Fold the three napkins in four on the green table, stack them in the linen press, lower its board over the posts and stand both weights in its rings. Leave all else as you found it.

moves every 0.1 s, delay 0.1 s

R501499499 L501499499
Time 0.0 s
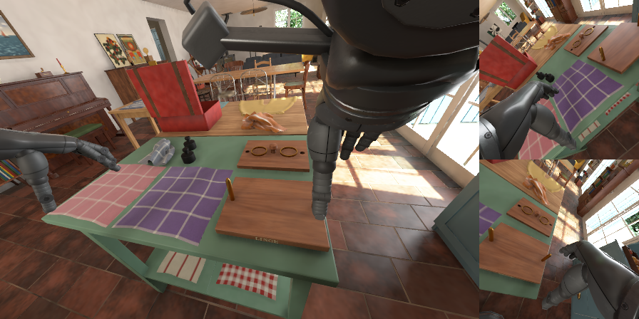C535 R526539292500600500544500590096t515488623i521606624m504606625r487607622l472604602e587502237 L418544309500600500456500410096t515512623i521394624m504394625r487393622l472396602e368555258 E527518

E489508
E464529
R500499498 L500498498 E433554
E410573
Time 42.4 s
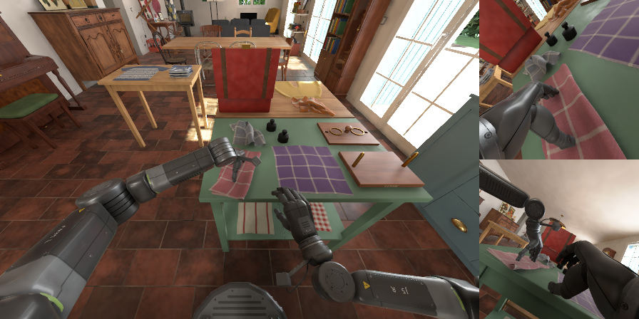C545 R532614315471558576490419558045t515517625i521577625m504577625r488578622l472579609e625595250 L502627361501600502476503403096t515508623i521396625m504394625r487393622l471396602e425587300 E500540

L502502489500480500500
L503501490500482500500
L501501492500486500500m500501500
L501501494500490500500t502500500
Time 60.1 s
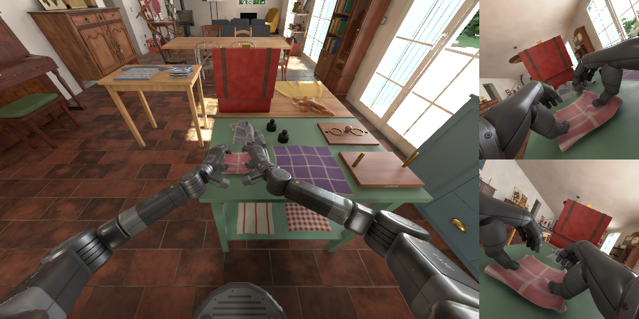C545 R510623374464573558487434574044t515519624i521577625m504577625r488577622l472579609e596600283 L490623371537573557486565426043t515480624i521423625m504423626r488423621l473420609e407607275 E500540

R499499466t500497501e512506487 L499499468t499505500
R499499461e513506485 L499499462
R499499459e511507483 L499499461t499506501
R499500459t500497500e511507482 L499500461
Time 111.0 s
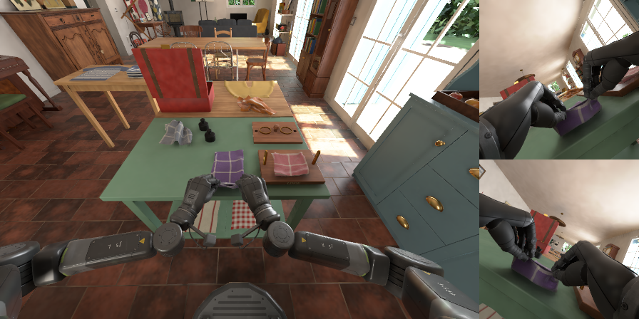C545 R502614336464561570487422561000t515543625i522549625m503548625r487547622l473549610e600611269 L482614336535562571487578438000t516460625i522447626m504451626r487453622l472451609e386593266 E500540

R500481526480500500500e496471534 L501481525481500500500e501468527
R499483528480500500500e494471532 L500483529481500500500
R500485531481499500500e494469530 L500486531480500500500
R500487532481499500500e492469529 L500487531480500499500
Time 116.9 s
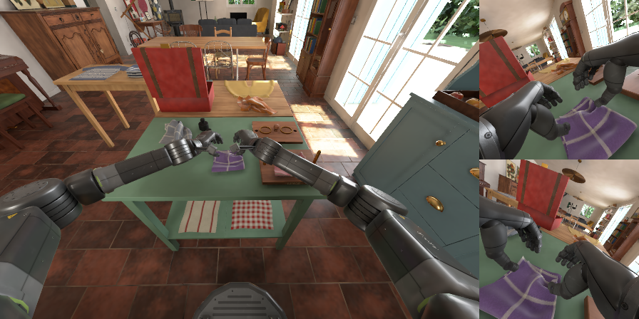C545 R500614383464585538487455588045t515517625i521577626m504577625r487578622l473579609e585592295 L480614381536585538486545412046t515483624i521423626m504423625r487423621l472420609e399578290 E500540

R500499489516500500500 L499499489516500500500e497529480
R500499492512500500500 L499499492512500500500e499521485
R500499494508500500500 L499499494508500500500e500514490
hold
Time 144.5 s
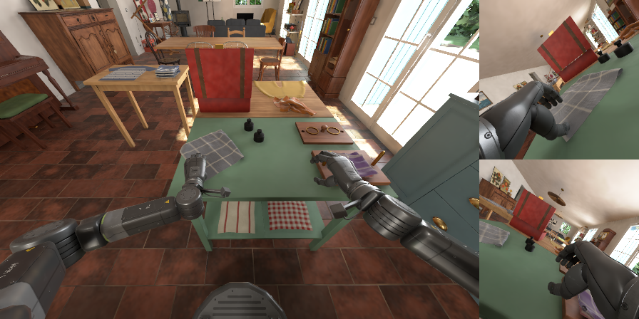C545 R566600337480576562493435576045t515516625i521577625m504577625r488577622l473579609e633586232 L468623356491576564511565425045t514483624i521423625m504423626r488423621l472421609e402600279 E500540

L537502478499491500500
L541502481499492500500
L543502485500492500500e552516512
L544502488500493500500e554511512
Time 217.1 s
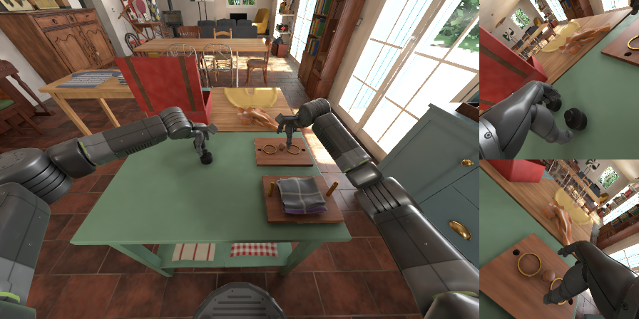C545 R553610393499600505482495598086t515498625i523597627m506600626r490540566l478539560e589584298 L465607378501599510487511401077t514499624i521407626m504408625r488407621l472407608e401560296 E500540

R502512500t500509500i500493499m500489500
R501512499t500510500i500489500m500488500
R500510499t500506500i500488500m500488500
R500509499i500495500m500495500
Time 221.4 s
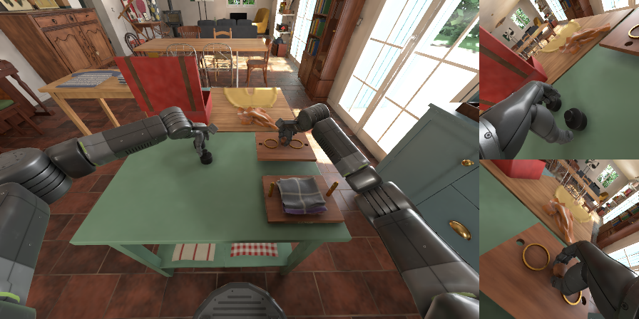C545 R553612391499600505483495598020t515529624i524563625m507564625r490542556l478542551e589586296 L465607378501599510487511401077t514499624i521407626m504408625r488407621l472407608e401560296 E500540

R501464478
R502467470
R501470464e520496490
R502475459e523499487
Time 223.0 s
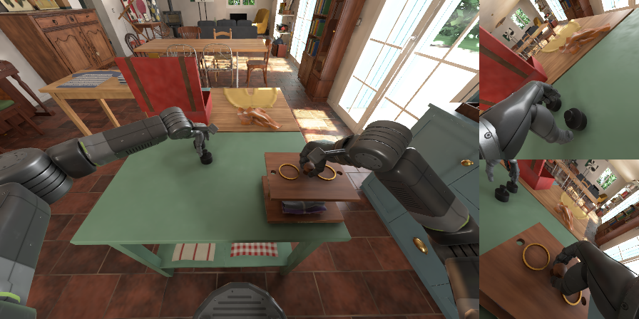C545 R556593332499600506482494598020t515529624i524563625m507564625r490542556l478542551e618588271 L465607379501599510487511401077t514499624i521407626m504408625r488407621l472407608e401560297 E500540

R499500495
hold
hold
hold
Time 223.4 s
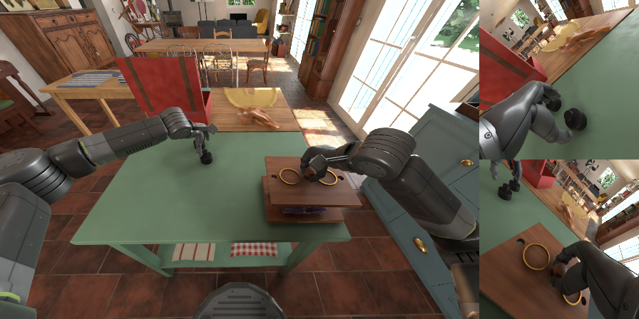C545 R556595329499600505482495598020t515529624i524563625m507564625r490542556l478542551e620589269 L465607379501599510487511401077t514499624i521407626m504408625r488407621l472407608e401560297 E500540

hold
hold
R499497499
hold
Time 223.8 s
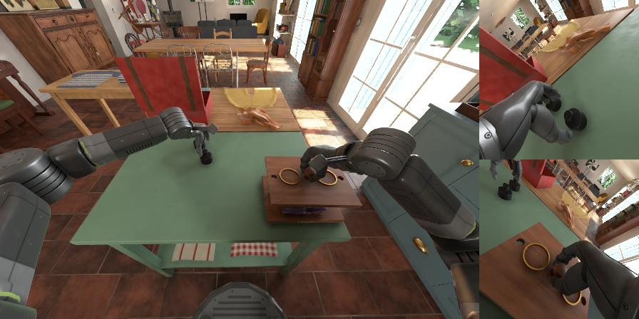C545 R556595329499600505482495598020t515529624i524563625m507564625r490542556l478542551e619589269 L465607379501599510487511401077t514499624i521407626m504408625r488407621l472407608e401560297 E500540

hold
hold
R499498499
R499500499
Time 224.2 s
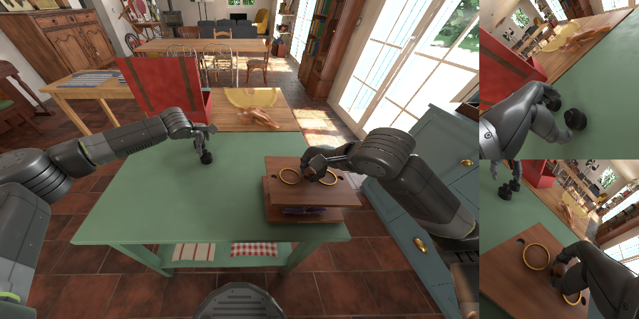C545 R556595329499600505482495598020t515529624i524563625m507564625r490542556l478542551e619589269 L465607379501599510487511401077t514499624i521407626m504408625r488407621l472407608e401560297 E500540

R499502500501499499500
R499503500501499498500
R499503500
R499503499
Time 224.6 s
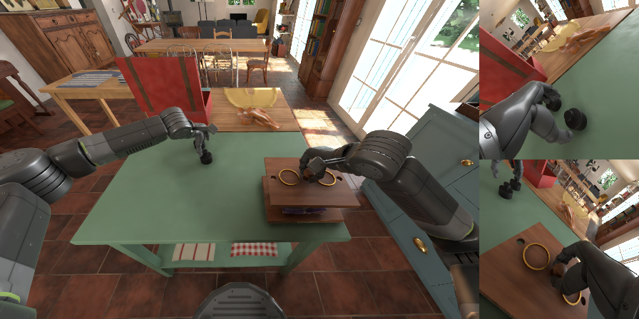C545 R556596329500600505481495598020t515529624i524563625m507564625r490542556l478542551e619589269 L465607379501599510487511401077t514499624i521407626m504408625r488407621l472407608e401560297 E500540

R499503499
R499503499500500499500
R500503499
R500503499
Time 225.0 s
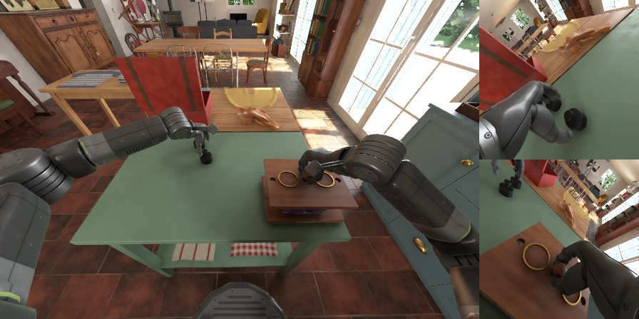C545 R556599329501600506481495598020t515529624i524563625m507564625r490542556l478542551e619590268 L465607379501599510487511401077t514499624i521407626m504408625r488407621l472407608e401560297 E500540

R500503499
R499503499
R499503499
R499503499
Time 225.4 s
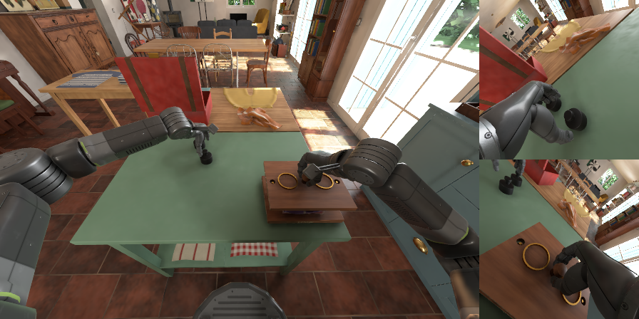C545 R556601329502600505481495598020t515529624i524563625m507564625r490542556l478542551e619591267 L465607379501599510487511401077t514499624i521407626m504408625r488407621l472407608e401560297 E500540

R500503499
R500503499
R499503499
R499503499
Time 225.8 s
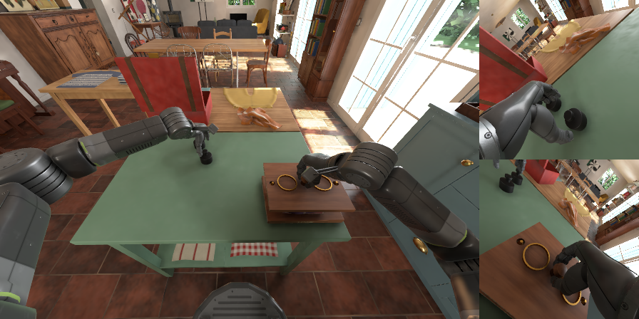C545 R556604330502600505481495598019t515529624i524563625m507564625r490542556l478542551e620592265 L465607379501599510487511401077t514499624i521407626m504408625r488407621l472407608e401560297 E500540

R499503499
R500503499
R500503499
R499503499
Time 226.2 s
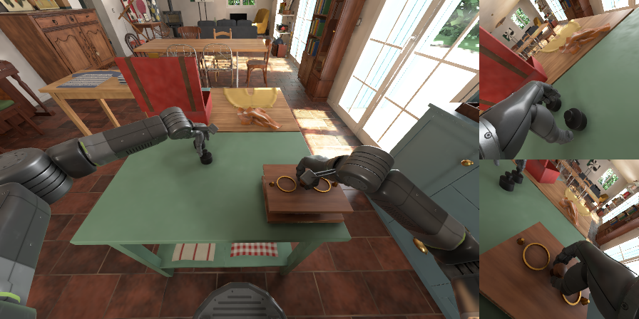C545 R556606330502600505481495598020t515529624i524563625m507564625r490542556l478542551e620593264 L465607379501599510487511401077t514499624i521407626m504408625r488407621l472407608e401560297 E500540

R499503499
R499503499
R500503499
R500504498
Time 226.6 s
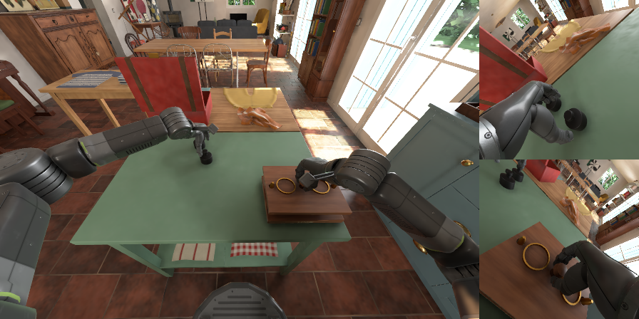C545 R556608330502600505481495598019t515529624i524563625m507564625r490542556l478542551e620594263 L465607379501599510487511401077t514499624i521407626m504408625r488407621l472407608e401560297 E500540

R499504499
R499503499
R499503499
R500503499
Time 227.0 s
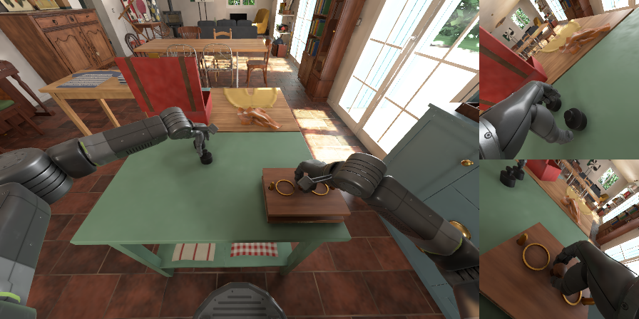C545 R556611330502600505481495598019t515529624i524563625m507564625r490542556l478542551e620594262 L465607379501599510487511401077t514499624i521407626m504408625r488407621l472407608e401560297 E500540

R500503499
R500503499
R499503499
R499503499
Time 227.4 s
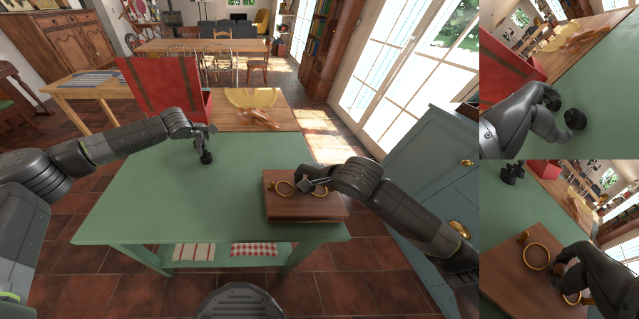C545 R556613330502600505481495598019t515529624i524563625m507564625r490542556l478542551e620595261 L465607379501599510487511401077t514499624i521407626m504408625r488407621l472407608e401560297 E500540

R500504499
R500504499
R500504499
R499496499
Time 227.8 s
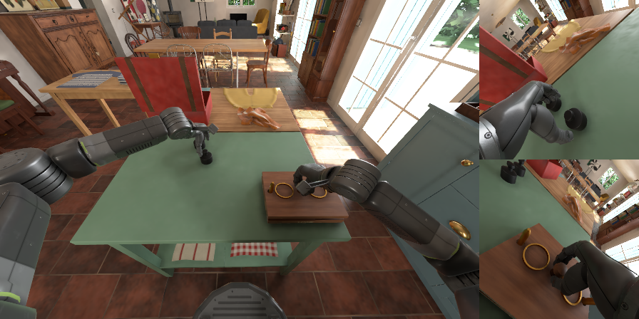C545 R556615330502600505481495598019t515530624i524564625m507564625r490542556l478542551e620596260 L465607379501599511487511401077t514499624i521407626m504408625r488407621l472407608e401560297 E500540

hold
hold
hold
hold
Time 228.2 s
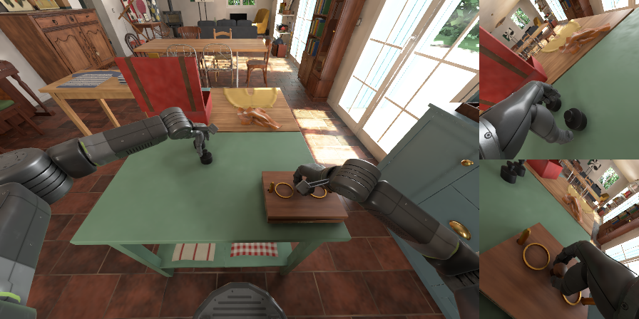C545 R556615330502600505481495598019t515529624i524563625m507564625r490542556l478542551e620596260 L465607379501599510487511401077t514499624i521407626m504408625r488407621l472407608e401560297 E500540

R500498499t501511497i499494498m500494498
Rt500501500i500499500m500499500
Rt500499500i500501500m500501500
Rt500499500i500501500m500502500
R499498499t500499500i500502500
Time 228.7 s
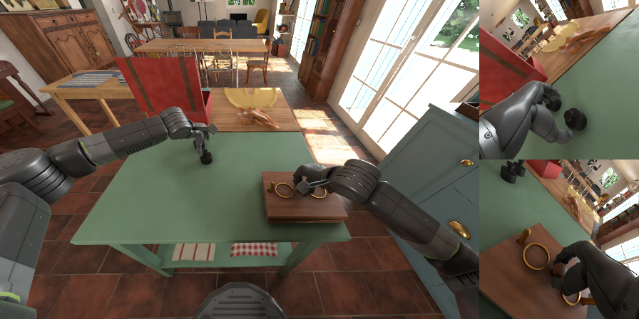C545 R556615330502600505481495598023t515527624i524565625m507566626r490542556l478542551e620596260 L465607379501599510487511401077t514499624i521407626m504408625r488407621l472407608e401560297 E500540

Rt500498500i500502500m500502500
Rt500492500i500509500m500508499r500499502l500499501
Rt500486500i500513500m500515499r500498506l500500503
Rt500486500i500514500m500514499l500499504
Rt500491500m500508500l501498506
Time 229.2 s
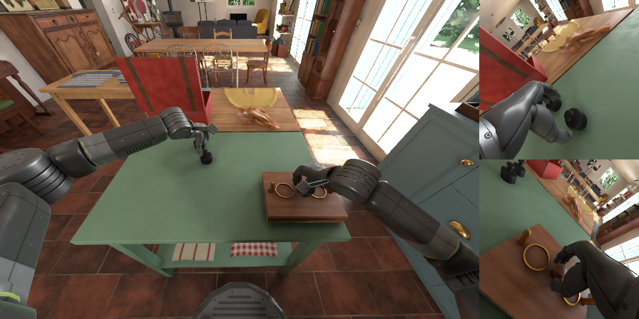C545 R556615330502600506481495598039t515520624i524574625m507574625r490541558l478541552e620596260 L465607379501599510487511401077t514499624i521407626m504408625r488407621l472407608e401560297 E500540

Rr500500502
Rr500500502l500499502
Rr500500502l500500502
Rr500500502
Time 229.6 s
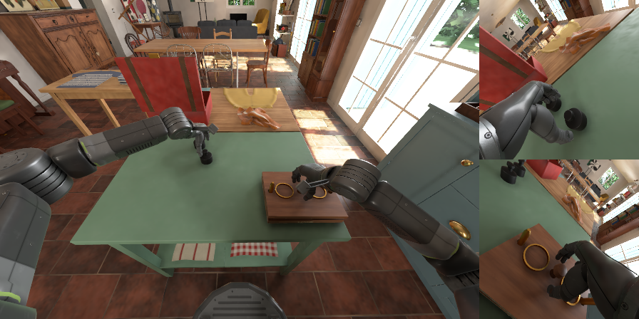C545 R556615330502600505481495598056t515511624i524582625m507582625r490540564l478539558e620596260 L465607379501599510487511401077t514499624i521407626m504408625r488407621l472407608e401560297 E500540

Rr500500502
Rr500500502l501500501
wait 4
R500497499
R500493499
R500487499 L500500499
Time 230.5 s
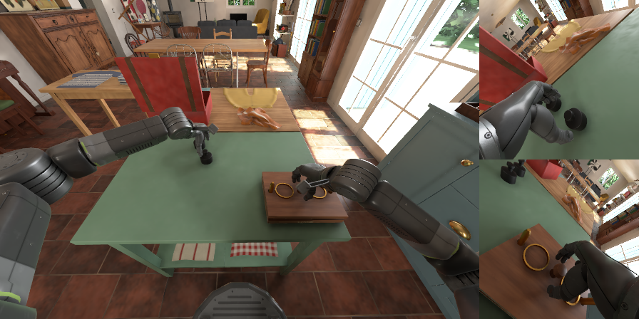C545 R556614330502600505481495598056t515511624i524582625m507582625r490540566l479539560e620595261 L465607379501599510487511401077t514499624i521407626m504408625r488407621l472407608e401560297 E500540

R500480499 L500503499
R501475499 L500508498
R506472500501500500500 L499513498500501500500
R516471500502501501500 L499517498
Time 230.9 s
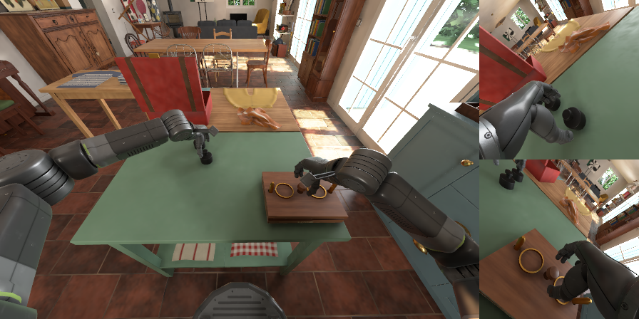C545 R557604330502600506481494598056t515511624i524582625m507582625r490540566l479539560e621592264 L465611378501599510487510401077t514499624i521407626m504408625r488407621l472407608e401561297 E500540

R528471501504501502500 L499518499
R537471501505502502500 L500519499
R542472502506502502500 L501519499
R545475502506503502500 L500518499
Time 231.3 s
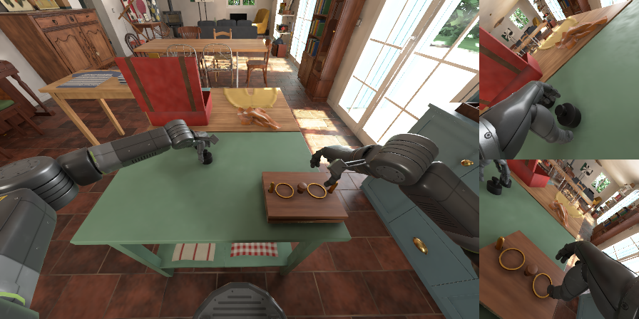C545 R571593331499599513484487598056t515511624i524582625m507582625r490540566l479539560e629583255 L465619378501599510486510401077t514499624i521407626m504408625r488407621l472407608e402566296 E500540

R548479502505503502500 L500513499
R551485503504505501500 L499509499
R554490504503506500500e514472463
R554494504502506500500e505494473
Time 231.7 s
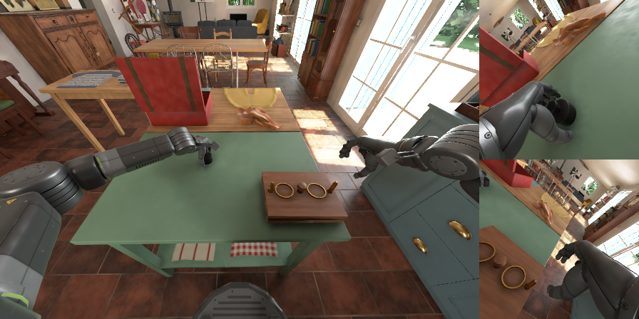C545 R592586333498598519491481598056t515511624i524582625m507582625r490540566l479539560e637570239 L465624378501599510486510402077t514499624i521407626m504408625r488407621l472407608e402568296 E500540

R553496503502507500500
R546497502502506500500
R534498501501505500500
R519498501
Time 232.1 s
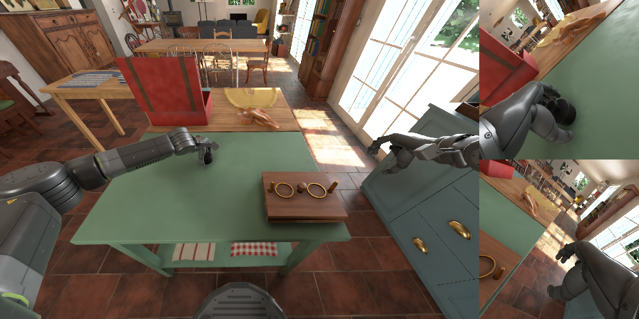C545 R610586334499598521498479598056t515511624i524582625m507582625r490540566l479539560e637574234 L465623378501599510486510402077t514499624i521407626m504408625r488407621l472407608e402568296 E500540

R507498500
R501498499
hold
hold
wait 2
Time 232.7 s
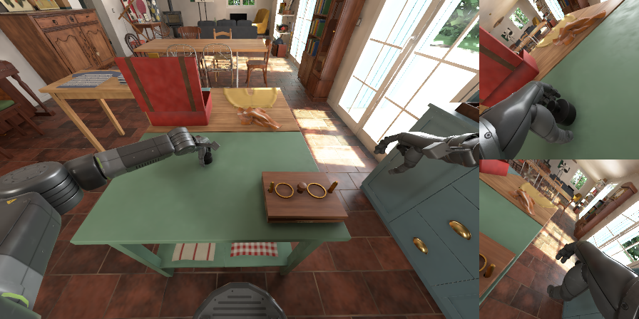C545 R614585335499598521499479598056t515511624i524582625m507582625r490540566l479539560e636576233 L465623378501599510486510401077t514499624i521407626m504408625r488407621l472407608e402568296 E500540

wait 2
Lt501494500i500503499m500505500r500505500l500505502
Lt501488500i500508499m500511500r500511500l500511501
Lt500487500i500510499m500512500r500512500l500512501
Lt500488500i500513500m500512500r500512500l500511500
Lt500489500i500513500m500508500r500512500l500510500
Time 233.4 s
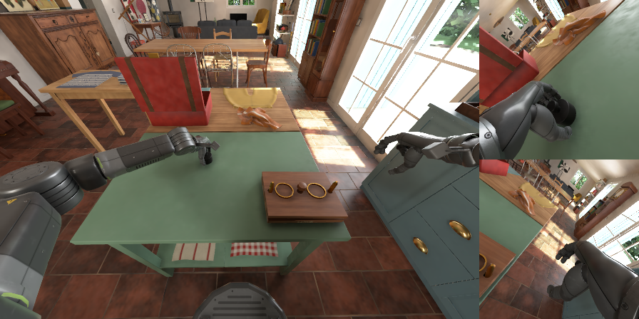C545 R614585335499598521499479598056t515511624i524582625m507582625r490540566l479539560e636576233 L465623378501599510486510402056t515488624i521416625m504418625r488418621l473419609e402568296 E500540

Lt500490500i500500501m500498500r500511500l500505500
Lt500496500i500501500m500501500r500501500l500499500
L498499499t501483497i500508499m500505499l500497500
Lt503473493i500518497m500511498
